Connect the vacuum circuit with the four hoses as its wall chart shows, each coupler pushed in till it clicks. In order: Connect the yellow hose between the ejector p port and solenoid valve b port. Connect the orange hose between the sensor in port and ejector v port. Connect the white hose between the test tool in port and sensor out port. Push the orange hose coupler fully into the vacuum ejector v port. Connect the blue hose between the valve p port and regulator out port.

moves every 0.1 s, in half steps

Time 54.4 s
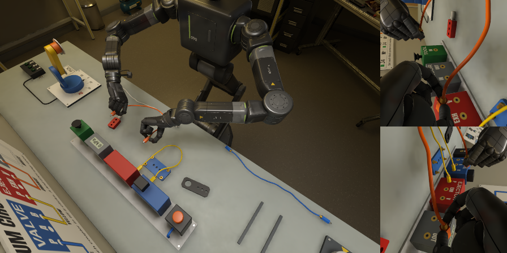C555 R412671386455571446577500436002t518535606i519560608m506545562r489543555l478542550e400641502 L453671352455571445577500436002t518465606i519440608m507455562r490457555l478458550e570628360

hold
hold
hold
hold
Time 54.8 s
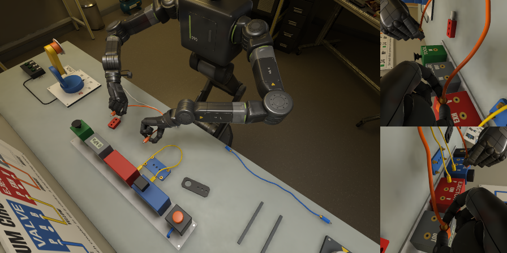C555 R412671386455571446577500436002t518535606i519560608m506545562r489543555l478542550e400641502 L453671352455571446577500436002t518465606i519440608m507455562r490457555l478458550e570628360

hold
hold
hold
R502500499 L502498499
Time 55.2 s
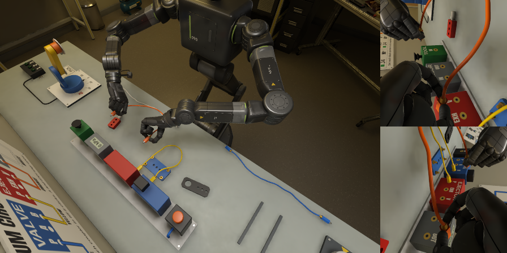C555 R412671386455571446577500436002t518535606i519560608m506545562r489543555l478542550e400641502 L453671352455571446577500436002t518465606i519440608m507455562r490457555l478458550e570628360

R507510487t501510495i501490494m500500501 L514502488t502490494i501510494m500500501r499500501
R514526470498498501500i501489494 L527508475t502489494i501511494
R525546449 L540514464
R530560432496496502500t501511495 L543514462
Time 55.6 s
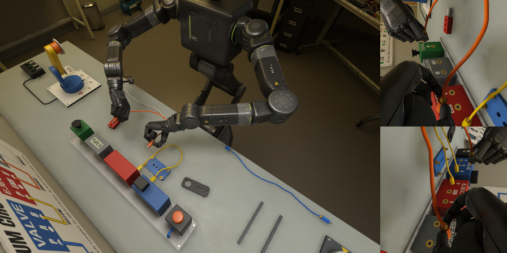C555 R415677379455570445578500437003t518535606i518559608m506545563r489543555l478542550e402643497 L458673347455571445577500436002t518465606i518440608m507455563r489457556l478458550e573628360

R533566424496496505500t502512494i503489493 L537512467
R527564423496496505500t502515492i503486492r500500501 L527508475500498500500
R513548430t502517490i503484490 L516504487
R494528440t502519489i502482488
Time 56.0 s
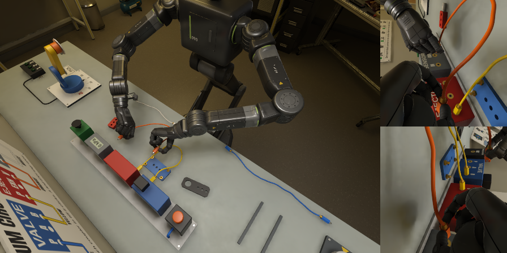C555 R418688365455568443579500439002t518535606i519560608m506545563r489543556l478542550e409649484 L463675342455571445578501437002t518465606i518440608m507455563r489457556l478458550e578627361

R482510457t502521487i503480486
R480502470t503523484i504478484
R486496487t502522486i504480486r500500499
R494496497t502518489i503483489m500500499
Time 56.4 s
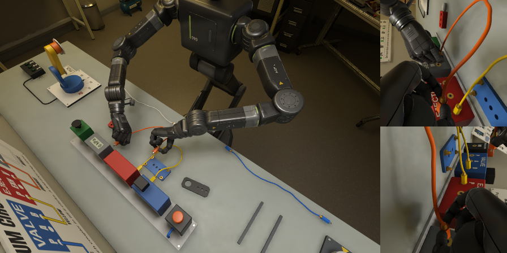C555 R415689359455568442579500439002t519535607i518560608m506545563r490543556l478542550e411648477 L463674342455571445578500437002t518465606i518440608m507455563r489457556l478458550e578627361

Rt501513492i503487492m500501498r500501498l500500499
Rt500511494i502490494m500500499
Rr500500499
Rt502510495i496490494r500499501l501500501
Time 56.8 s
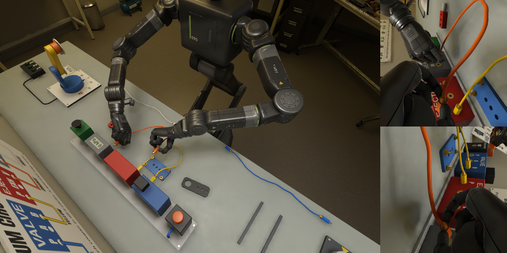C555 R415689359455568442579500439002t517536606i520560608m506545561r490544554l477542549e411648477 L463674342455571445578500437002t518465606i518440608m507455563r489457556l478458550e578627361

hold
R500498504 L497498504
hold
hold
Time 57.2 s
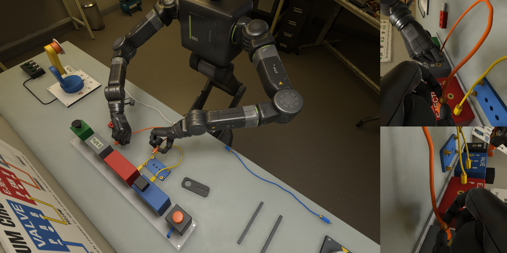C555 R415689359455568442579500439002t519535607i519560608m506545562r490543556l478542550e411648477 L463674342455571445578500437002t518465606i518440608m507455563r489457556l478458550e578627361

R499496503
hold
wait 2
R497498499504496498500
R495498496506492495500
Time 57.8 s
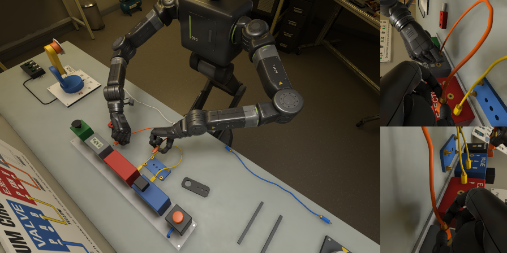C555 R415689359456569443580500440002t519535607i519560608m506545562r490543556l478542550e411648477 L463674342455571445578500437002t518465606i518440608m507455563r489457556l478458550e578627361

R495498494
R495498494
R495498494
R493496495 L500496504
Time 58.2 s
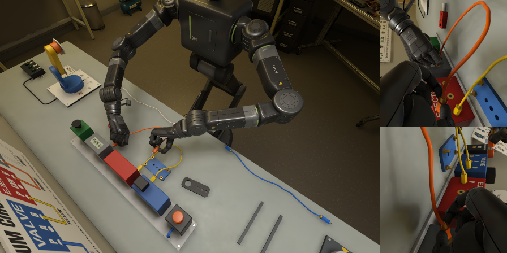C555 R414689357459571443581500441002t519535607i519560608m506545562r490543556l478542550e412646475 L463674342455571445578500437002t518465606i518440608m507455563r489457556l478458550e578627361

R492496497495500503500 Lt500488493
R493496499492500506500
R491496500489500508500
R490496498489500508500t500512493m500500501
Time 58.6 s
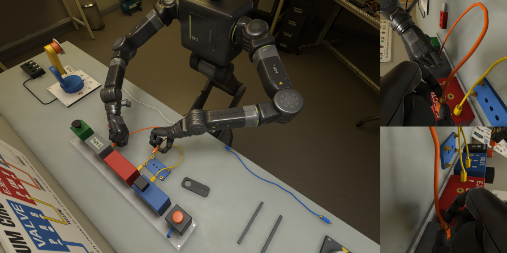C555 R413689357457567440581500442002t519535606i519560608m506545562r490543556l478542550e412647475 L463674343455571445578500437002t518465606i518440608m507455563r489457556l478458550e578627361

R487496498t500514492i502486492
R487496498t501517490i503484490
Rt501519489i502482489
Rt502521487i500481487
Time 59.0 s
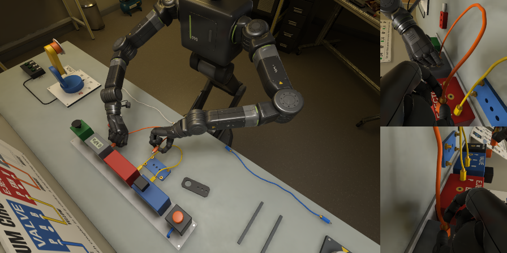C555 R412689356456565438582500442002t518535606i518560608m506545562r490543556l478542550e412648476 L463674343455571445578500437002t518465606i518440608m507455563r489457556l478458550e578627361

Rt503523485i504478485
hold
hold
hold
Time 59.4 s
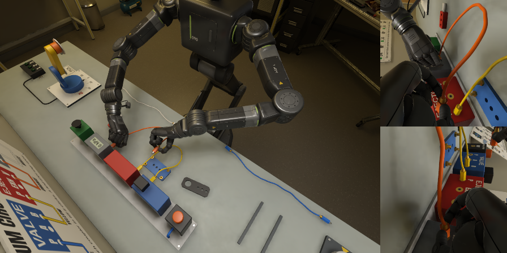C555 R412689356456565438582500442002t519536606i518560608m506545562r490543556l478542550e412648475 L463674343455571445578500437002t518465606i518440608m507455563r489457556l478458550e578627361

R487498498
R485500497
R482498496
R479498495
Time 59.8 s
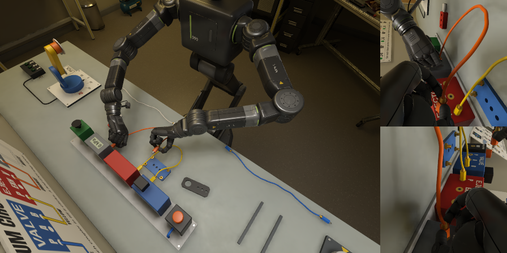C555 R412689356456565437582500442002t520536606i518560607m506545562r490543556l478542550e413648475 L463674343455571445578500437002t518465606i518440608m507455563r489457556l478458550e578627361

R478498493
R477500494
R476498492
R478498491
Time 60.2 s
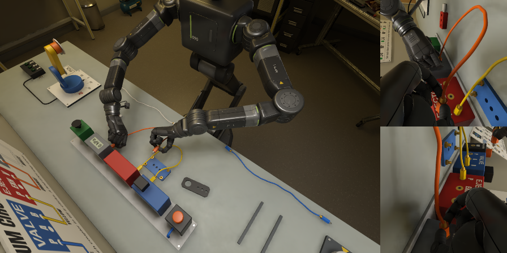C555 R412689355456565437582500443002t522536606i518560607m506545562r490543556l478542550e413648474 L463674343455570445578500437002t518465606i518440608m507455563r489457556l478458550e578627361

hold
R478500493
hold
hold
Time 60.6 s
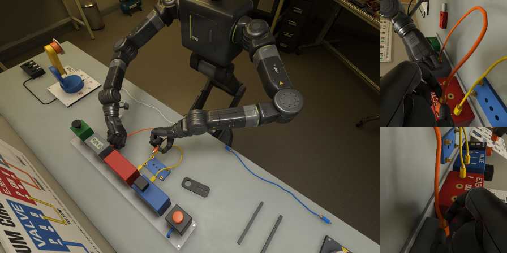C555 R411689354456564437582500442001t522536606i518561608m506545562r490543556l478542550e413648473 L463674343455571445578500437002t518465606i518440608m507455563r489457556l478458550e578627361

hold
hold
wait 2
R490500503
R496500505
